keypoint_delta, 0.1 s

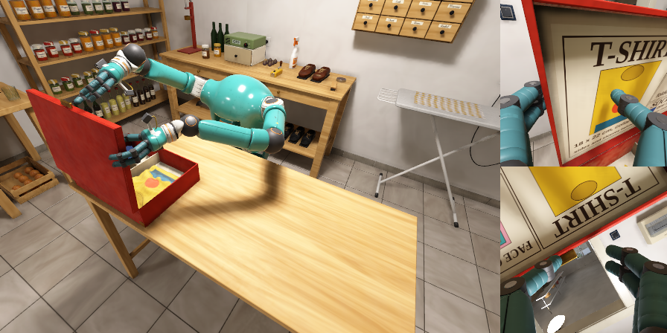R -466 297 652, -35 28 -89, 78 -44 -45, 56, tips 0 -37 146, 12 36 146, -12 36 147. L -368 409 544, -82 9 -57, -57 4 82, 70, tips 0 44 145, 12 -41 146, -12 -43 147. Base. Camera 714, 3 63 78, 100 -5 0

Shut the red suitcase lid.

R500500500496502502503498498t500500500i500500500m500500499 L501503507503497496498498504t500500500i500500501m500505499 B500500500
